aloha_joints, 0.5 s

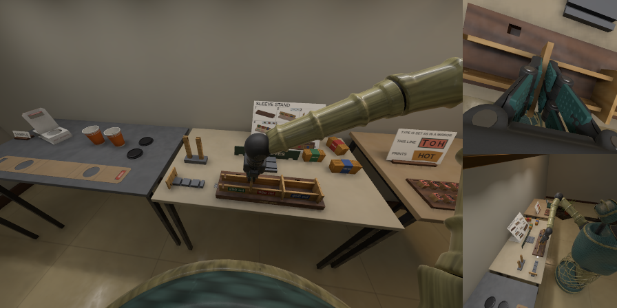R joints 125 29 53 131 82 60 -79, 592 -41 922, 32 0 -95, -3 -100 -1, 7. Torso joints 586. Base. Camera 134 7 1442, 75 7 -66, 9 -100 0
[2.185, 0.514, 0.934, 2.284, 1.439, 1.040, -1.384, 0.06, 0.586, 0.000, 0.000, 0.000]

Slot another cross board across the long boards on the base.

[2.144, 0.495, 0.904, 2.284, 1.370, 1.021, -1.337, 0.00, 0.586, 0.000, 0.000, 0.000]
